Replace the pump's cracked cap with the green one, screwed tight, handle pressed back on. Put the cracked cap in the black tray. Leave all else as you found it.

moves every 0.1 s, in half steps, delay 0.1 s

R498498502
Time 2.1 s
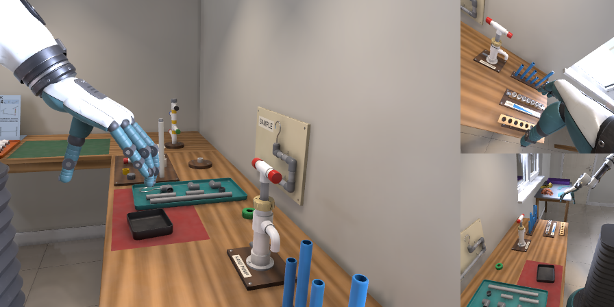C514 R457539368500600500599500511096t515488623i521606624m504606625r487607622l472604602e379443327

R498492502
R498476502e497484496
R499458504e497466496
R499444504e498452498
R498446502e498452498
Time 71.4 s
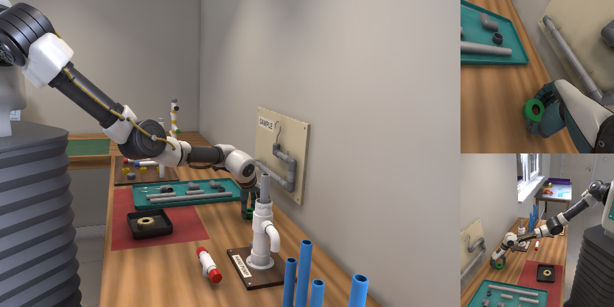C514 R521622524500600500552500585049t515512624i521578625m504576626r487575621l473577609e444548463

Rt502526495i500488498m501496498
Rt503539489i500481496m501492497
Rt503539488i499478495m501489497
Rt503538488i499476494m500486496r500498500l500498500
hold
R496492499t504538488
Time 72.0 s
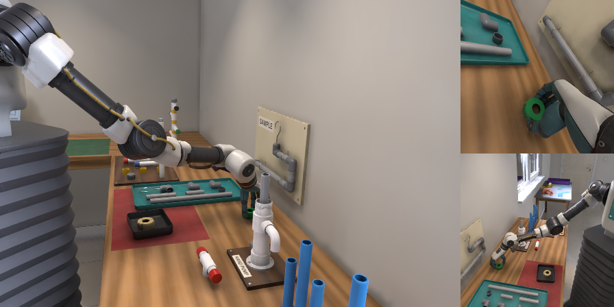C514 R521622524500600500552500585045t515517624i521578625m504576625r487571621l472573609e444548463

R496478499m501486497
R496460499
R495438497500498500500
R495422495500494500500
R493410493500486500500
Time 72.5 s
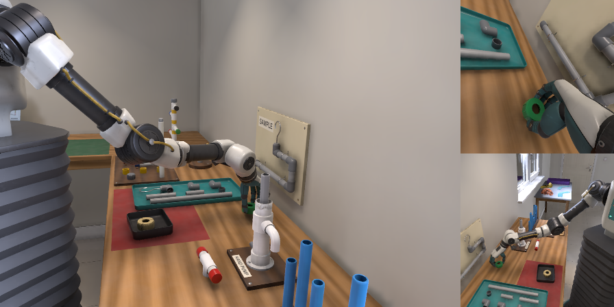C514 R520615524500600500551499586044t515517624i522577625m504576626r487570621l472572609e444551459

R490406489500480500500
R488406488500472500500
R485404484500466500500
R485402482500460502500
R483404478500454502500
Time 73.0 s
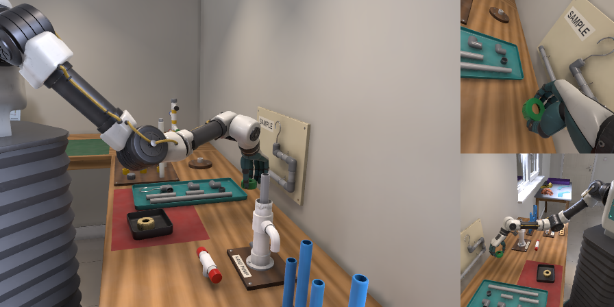C514 R518592521501600500533499594044t515517624i522577625m504576626r487570621l472572609e448549449

R483404478500450500500
R480406477500448500500
R482410476500448502500
R482414474500448502500
R482420476500448502500
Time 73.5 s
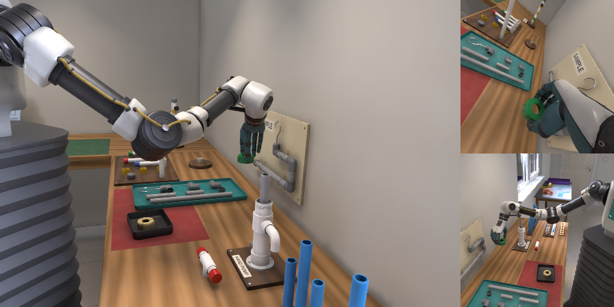C514 R514569515501600500490500599044t515517624i522577625m504576626r487570621l472572609e458540443

R483428478500452500500t505538488m500486496
R485440482500462500500
R488458488500472502500
R493476493
R496490499500496500500
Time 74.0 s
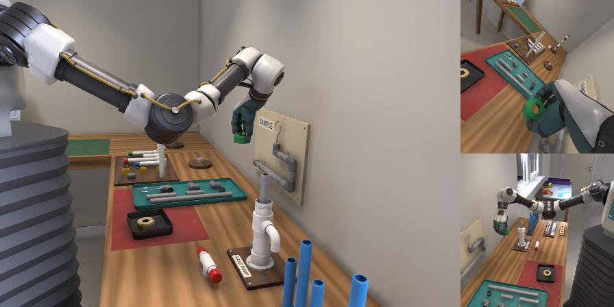C514 R511553510501600500454500589044t516517624i522578625m504576626r487570621l472572609e464531446

hold
hold
R496496499 B500500499
B498497490
B495493474
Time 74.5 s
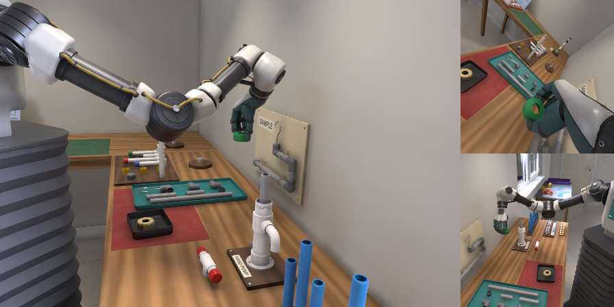C514 R511552509501600500452500588044t516517624i522578625m504576626r487570621l472572609e464530446

B491488456
B487485442
B486483436
B486483436
B488485444
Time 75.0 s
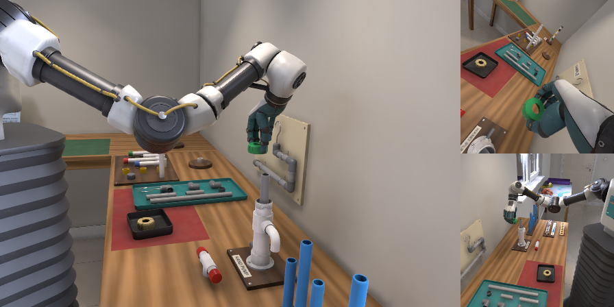C514 R521552470501600500470500595044t516517624i522578625m504576626r487570621l472572609e464530420

B490489458
B494494474
hold
hold
hold
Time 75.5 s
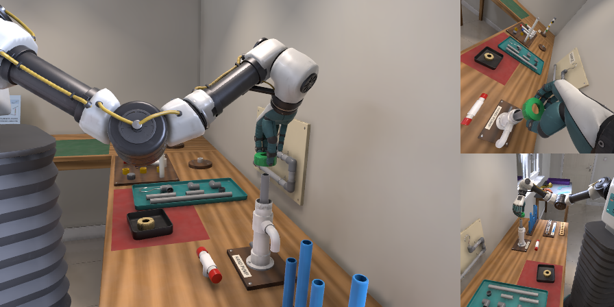C514 R522552447501600501480500598044t516517624i522578625m504576626r487570621l472572609e460530400

hold
hold
hold
hold
hold
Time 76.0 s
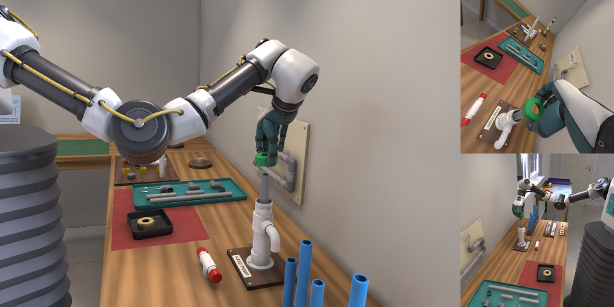C514 R523552447501600500480500598044t516517624i522578625m504576626r487570621l472572609e460530400

hold
Rt502538488
hold
R498506502500492500500
R501518504500486502500
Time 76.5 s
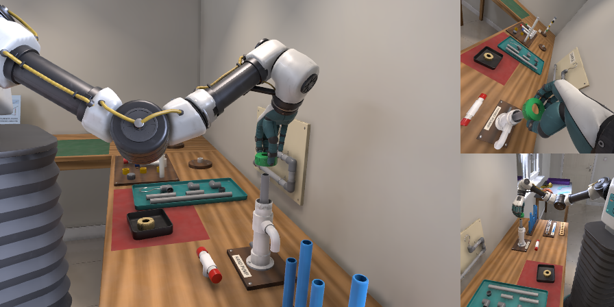C514 R523552448501600500479500598044t515517624i522577625m504576626r487570621l472572609e460530400

R501526506500488502500
R498526502
R496526501
R494522499
R494512499500500498500
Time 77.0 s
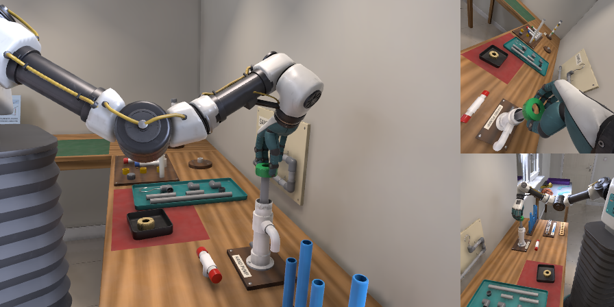C514 R523560448500600500473500596044t515517624i522577625m504576626r487570621l472572609e460531404

R496502501
hold
hold
hold
R496500499
R498506498
